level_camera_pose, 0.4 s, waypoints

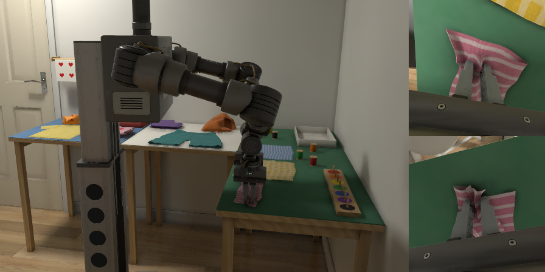R 163 557 1263, 0 100 1, -98 0 18, 13. L 178 558 1437, 0 100 0, 98 0 -19, 13. Base. Camera 1332, 0 25 97, 100 -1 0
R541639566500600501402500518013 L545640609500600500598500481013 B500500500

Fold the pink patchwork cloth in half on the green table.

R543640566500600500402500518007 L547640609500600501598500482007
